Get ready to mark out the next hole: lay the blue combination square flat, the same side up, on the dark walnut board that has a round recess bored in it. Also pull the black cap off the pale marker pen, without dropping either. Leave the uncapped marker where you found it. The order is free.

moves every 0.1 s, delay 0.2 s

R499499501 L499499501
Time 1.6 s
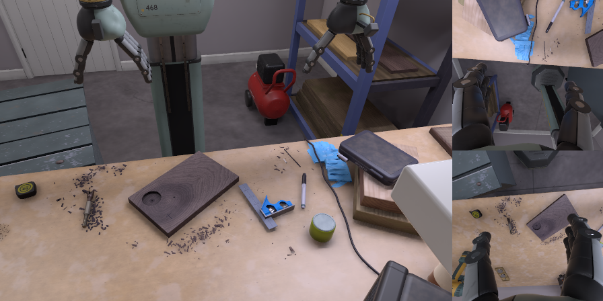C541 R436586410500600501599500516126t500425645i523574647m500574647r477574647e378509455 L568589428500600500401500484126t500576645i523426647m500426647r477426647e564502505

hold
L502499501499498500500
L507498501498495499500
L512498501496493498500
L516498500494490498500e506501509
L521497501493486498500e508501511
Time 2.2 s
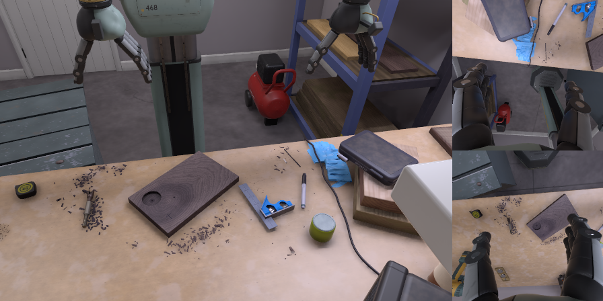C541 R436586410499600501599500516126t500425645i523574647m500574647r477574647e378509455 L570589428500600498402500479126t500576645i523426647m500426647r477426647e565503505

L526497501491483498500e511503514
L529497500489481498500e513505517
L532498500488478499500e515507519
L533498500487476500500e516508521
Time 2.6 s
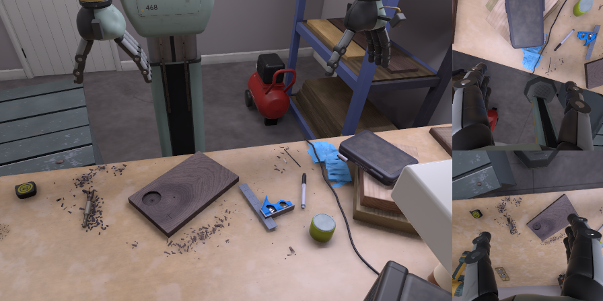C541 R436586410500600501599500516126t500425645i523574647m500574647r477574647e378509455 L580588427505599486409498458126t500576645i523426647m500426647r477426647e569503511

L535499501484474501500e517510524
L535499501483472503500e518513526
L535500501481469505500e518516526
L534501500479468507500e518519526
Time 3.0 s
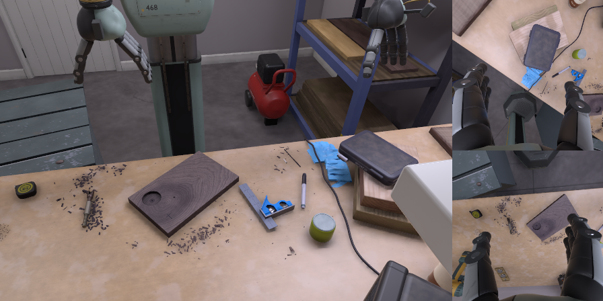C541 R437586410499600501599500516126t500425645i523574647m500574647r477574647e378509455 L596588426511594469431485429126t500576645i523426647m500426647r477426647e576507522

L532502499478467509500e519523526
L529503498476466511500e518526525
L526504497475466514500e517528524
L521505497474467517500e516531522
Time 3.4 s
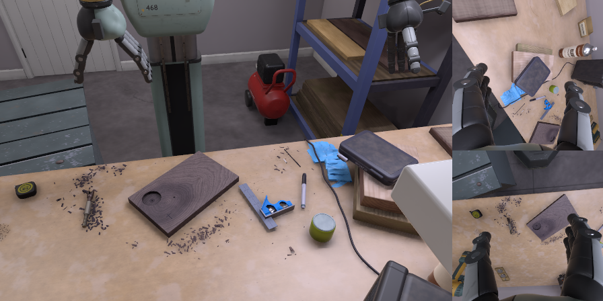C541 R437586410499600501599500516126t500425645i523574647m500574647r477574647e378509455 L611589425520583449475453415126t500576645i523426647m500426647r477426647e585515534

L517505495472467520500e515534520
L513505494472468522500e514537516
L508505493471469524500e512537513
L504505492470470526500e510538510
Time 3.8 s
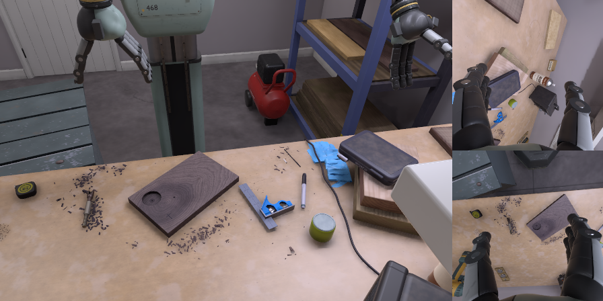C541 R437586410499600501599500516126t500425645i523574647m500574647r477574647e378510455 L620591422529566431532425442126t500576645i523426647m500426647r477426647e592528545

L499505491470472527500e509540505
L494504490471474528500
L491503489471476529500
L487502489471477529500
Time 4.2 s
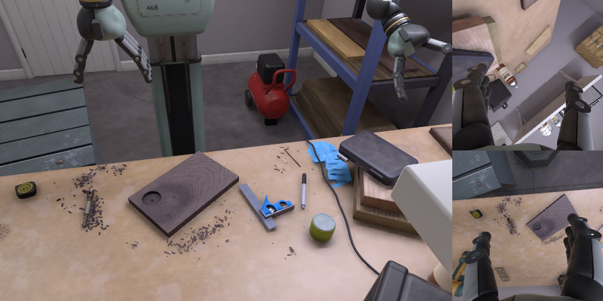C541 R437586410499600501599500516126t500425645i523574647m500574647r477574647e378510455 L622594417538548421576436498126t500576645i523426647m500426647r477426647e597545550

L484501489472479529500
L482501490473482529500e501538491
L481499491475484527500e500533490
L479498490476485526500e499531486
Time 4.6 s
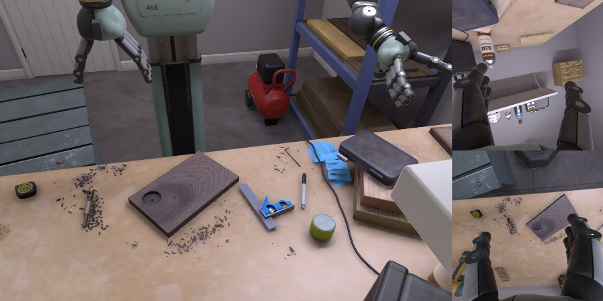C541 R436586410499600501599500516126t500425645i523574647m500574647r477574647e378509455 L616595411547534418588484544126t500576645i523426647m500426647r477426647e599561548

L479498491478487524500e498529486
L479497492480489522500e497526486
L480498494483490520500e497522486
L481497495485492518500e496519486
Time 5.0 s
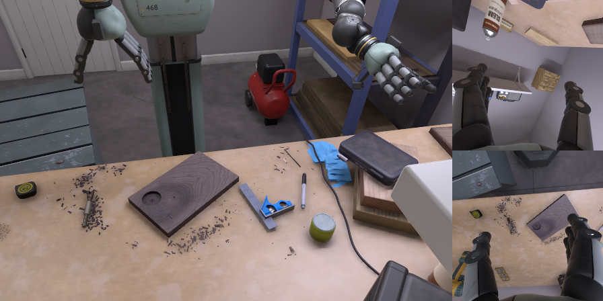C541 R436586410499600501599500516126t500425645i523574647m500574647r477574647e378509455 L608594407553526419573535559126t500576645i523426647m500426647r477426647e598574543

L483497496487493516500e496516487
L486497497489494513500e497512489
L489497498492496509500e497509490
L491498499494497506500e498507493
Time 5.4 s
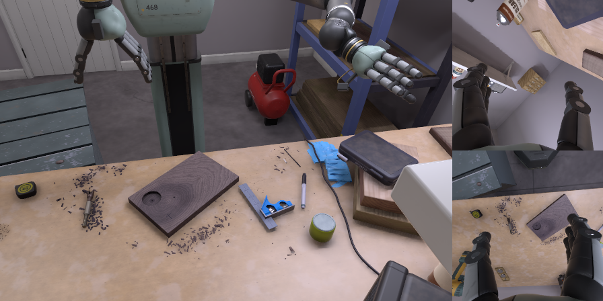C541 R437586410499600501599500516126t500425645i523574647m500574647r477574647e378509455 L601594404556524420552564556126t500576645i523426647m500426647r477426647e596581538

L494498500497499504500
L497498501499500502500
hold
hold
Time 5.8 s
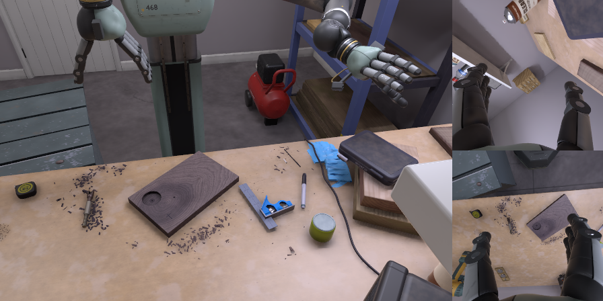C541 R437586410499600501599500516126t500425645i523574647m500574647r477574647e378509455 L598593403556523421544573553126t500576645i523426647m500426647r477426647e596584535

hold
hold
L499498501
L498497502
L498497502
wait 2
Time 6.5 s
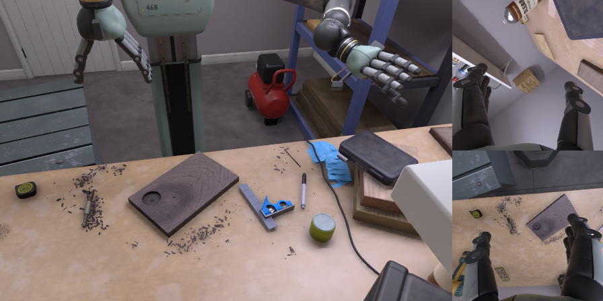C541 R437586410499600501599500516126t500425645i523574647m500574647r477574647e378509455 L598593404556523421544573552126t500576645i523426647m500426647r477426647e596584535

L492501497502498502500t500497500i500503500m500503500r500503500
L485503494505497505500t500494500i500506500m500506500r500506500
L480504491507496507500t500491500i500509500m500509500r500509500
L479505491508495508500t500490500i500510500m500510500r500510500
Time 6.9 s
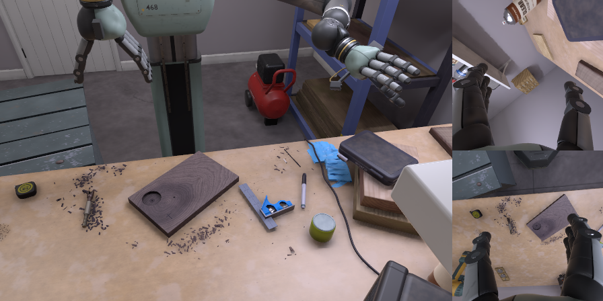C541 R437586410499600501599501516126t500425645i523574647m500574647r477574647e378509455 L596593403557526422542573555126t500574645i523428647m500428647r477428647e595586534

L478505491508495508500t500490500i500511500m500511500r500510500e455553442
L479505491508495508500t500492500i500511500m500511500r500511500e444547439
L478505490509495508500t500493500i500511500m500511500r500511500e435541439
L476508489509495509500t500494500i500511500m500511500r500511500e435529447
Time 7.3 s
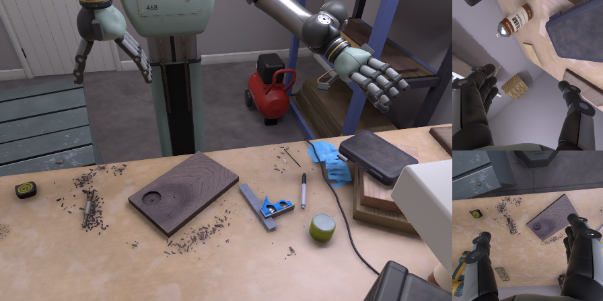C541 R436586410499600501599500516126t500425645i523574647m500574647r477574647e378509455 L587596399558541430530570565105t500563645i523440647m500440647r477440647e581607515

L475508489509494509500t500494500i500511500m500511500r500511500e446514458
L472510488510494511500t500493500i500511500m500511500r500511500e455503463
L465517484512492515500t500492499i500511500m500511500r500511500e455494462
L457525480514490518500t500491499i500512500m500512500r500512500
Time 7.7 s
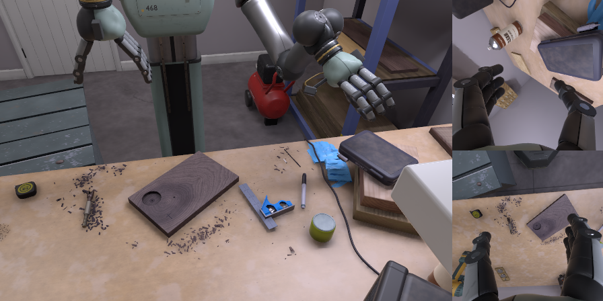C541 R436586410499600501599500516126t500425645i523574647m500574647r477574647e378509455 L577600394555558441515563576086t500556646i523453647m500453647r477453647e554621493

L453530477515490520500t500490500i500512500m500512500r500512500
R499500501 L455532478515490521500t500490500i500505500m500505500r500505500
L457534479513490521500t500490500i500505500m500505500r500505500
L459535480511491520500t500490500i500503500m500503500r500503500
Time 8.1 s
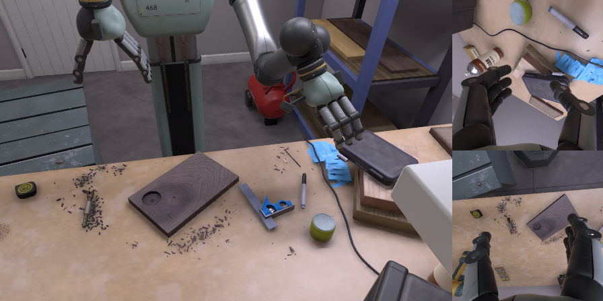C541 R436586410499600501599500516126t500425645i523574647m500574647r477574647e378509455 L559613385542583463489545589064t500547645i523466647m500466647r477466647e535616478

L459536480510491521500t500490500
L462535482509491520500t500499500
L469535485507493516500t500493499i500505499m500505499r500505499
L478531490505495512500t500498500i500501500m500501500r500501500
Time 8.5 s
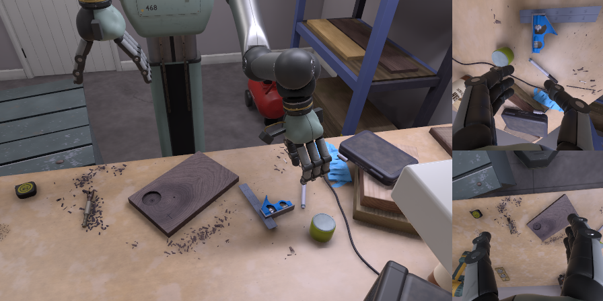C541 R436586410500600501599500516126t500425645i523574647m500574647r477574647e378509455 L540629377517597485466520592050t500537645i523469647m500469647r477469647e525607468

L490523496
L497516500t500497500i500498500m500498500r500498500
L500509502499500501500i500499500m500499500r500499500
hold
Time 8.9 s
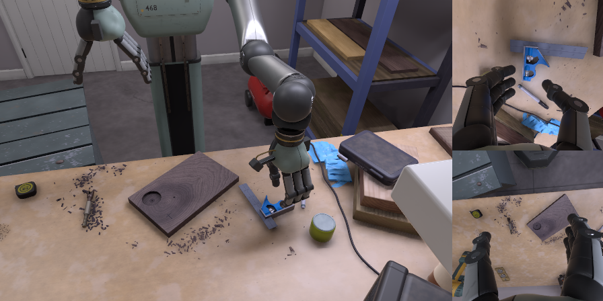C541 R436586410500600501599500516126t500425645i523574647m500574647r477574647e378509455 L531641373504600493458508590046t500535645i523471647m500471647r477471647e522601464

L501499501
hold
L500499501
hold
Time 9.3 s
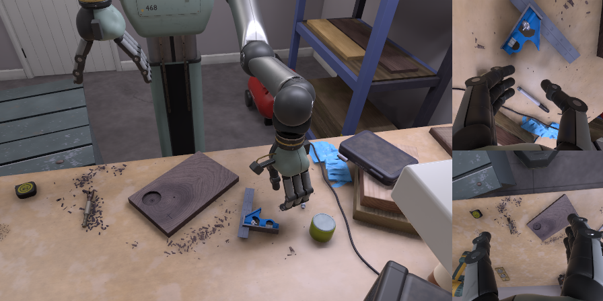C541 R436586410500600501599500516126t500425645i523574647m500574647r477574647e378509455 L532643373503600493458508590045t500532645i523470647m500470647r477470647e523602465

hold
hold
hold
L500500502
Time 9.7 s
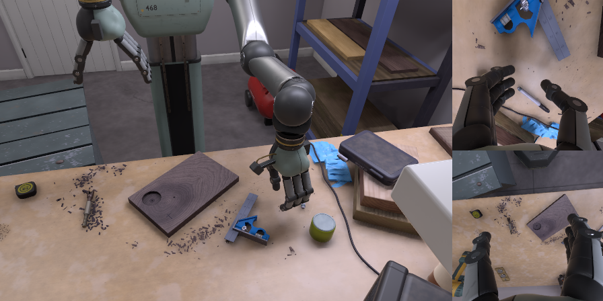C541 R436586410500600501599500516126t500425645i523574647m500574647r477574647e378509455 L532643373504600492458508590045t500532645i523470647m500470647r477470647e523601465

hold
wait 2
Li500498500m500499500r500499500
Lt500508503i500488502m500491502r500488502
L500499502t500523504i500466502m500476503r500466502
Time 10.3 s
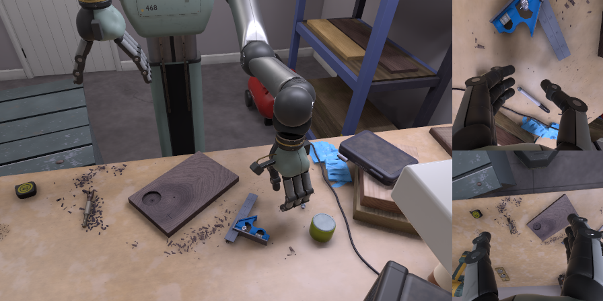C541 R436586410500600501599500516126t500425645i523574647m500574647r477574647e378509455 L532643373504600492458508590045t500532645i523470647m500470647r477470647e523602465

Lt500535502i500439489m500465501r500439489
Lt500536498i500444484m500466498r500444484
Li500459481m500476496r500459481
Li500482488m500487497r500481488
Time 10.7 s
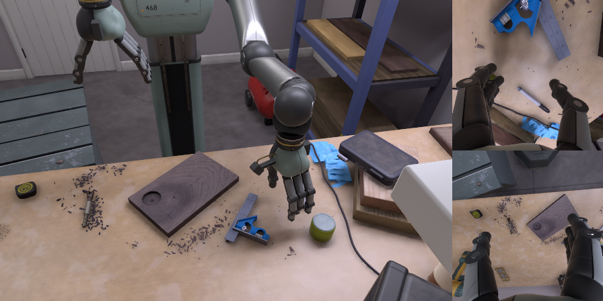C541 R436586410500600501599500516126t500425645i523574647m500574647r477574647e378509455 L532643373504600492458508590093t500555649i523428647m500444650r477428646e523602465

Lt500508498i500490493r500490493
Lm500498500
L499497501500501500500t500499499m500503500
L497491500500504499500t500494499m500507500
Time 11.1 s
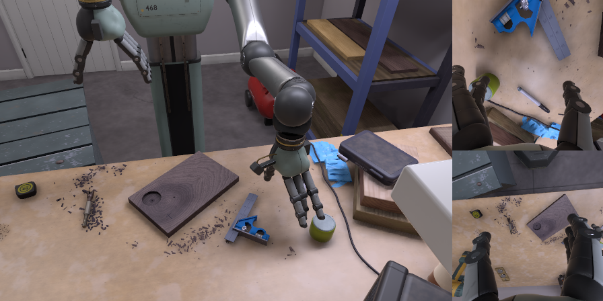C541 R436586410500600501599500516126t500425645i523574647m500574647r477574647e378509455 L532643373504600492458508590126t500574646i523399630m500426646r477398630e523602465

L494483497500508497500t500491499m500510500
L491474494500512496500t500490499m500511500
L488467491501516495500t500490500m500511500
L486464489501520493500t500491500m500511500
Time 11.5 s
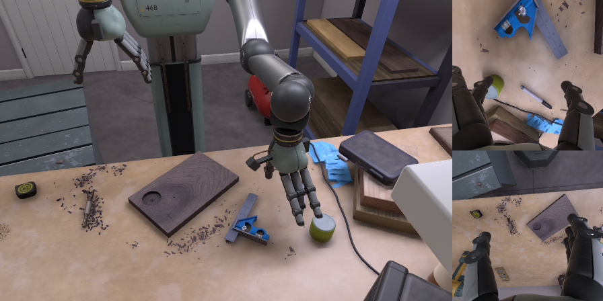C541 R436586410499600501599500516126t500425645i523574647m500574647r477574647e378509455 L530638371506600492466509594116t500568645i523397629m500434647r477399631e522600464

L485466488500523492500t500493500m500511500e497461486
L484476488500524492500t500494500m500512500e496466489
L484487488499524492500t500494500m500512500e496475493
L484499488498524493500t500493500m500512500
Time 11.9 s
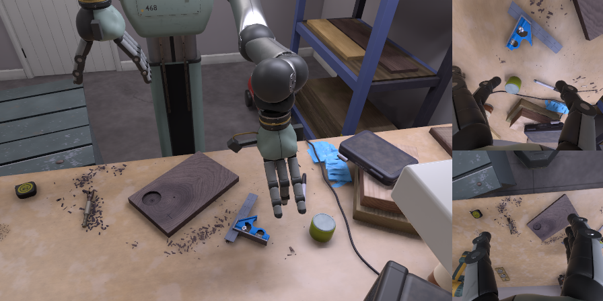C541 R436586410500600501599500516126t500425645i523574647m500574647r477574647e378509455 L524624366514598489498511599094t500558645i523397629m500448647r477399631e520587458

L485509488497524493500t500492500m500512500
L485521488497524493500t500491500m500512500
L486531490496523493500t500491500m500510500
L488534492496519495500t500491500m500505500
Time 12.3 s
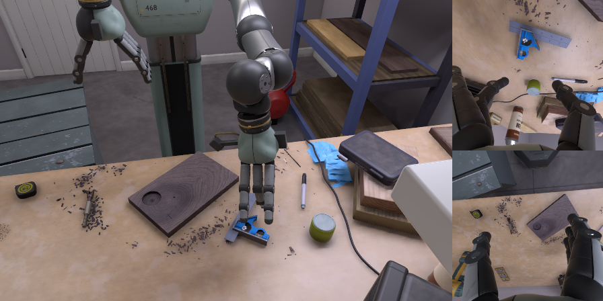C541 R436586410500600501599500516126t500425645i523574647m500574647r477574647e378509455 L517626359520596480535512593073t500552645i523397629m500461647r477399631e518581457

L491532495497514497500t500491500m500504500
L496523499t500491500
L499514501499502500500t500490500
L500507502t500499499m500503499
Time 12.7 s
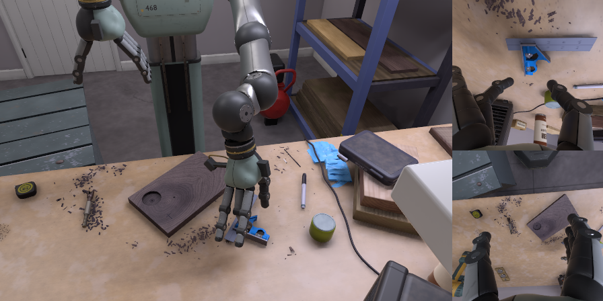C541 R436586410500600501599500516126t500425645i523574647m500574647r477574647e378509455 L512640355521593471558512581056t500542646i523397629m500469647r477399631e518585458

Lt500494498i500503502m500511497r500500499
Lt500498500i500501500m500500499r500498498
L500499503t500495500i500499500m500498501r500498498
Lm500494502r500496496
